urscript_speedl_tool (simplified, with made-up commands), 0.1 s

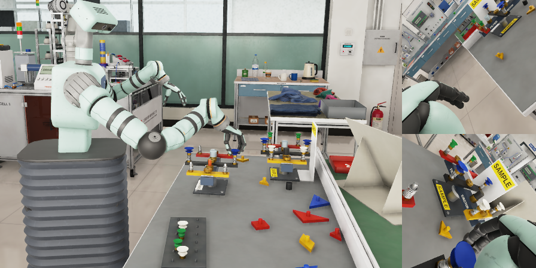R 132 432 1545, 8 100 -5, 93 -6 37, 19, tips 12 23 103, 21 55 104, 5 53 104. L -132 343 2096, 0 100 0, -100 0 4, 81, tips 13 10 103, 18 -89 104, 3 -90 105. Base. Camera 1382, 0 23 97, 100 -1 0

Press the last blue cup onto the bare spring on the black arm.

right: speedl(in_tool([-0.004, 0.003, -0.054, 0.00, 0.00, 0.00]), a=5)
right: rq_move(243)
right: set_thumb([-0.011, -0.090, 0.035])
right: set_index([0.006, 0.044, 0.012])
right: set_middle([0.002, 0.046, 0.018])
left: speedl(in_tool([0.001, -0.003, 0.002, 0.00, 0.00, 0.00]), a=5)
left: rq_move(0)
left: set_thumb([0.000, 0.000, 0.000])
left: set_index([0.000, 0.000, 0.000])
left: set_middle([0.000, 0.000, 0.000])
set_base([0.000, 0.000, 0.00])
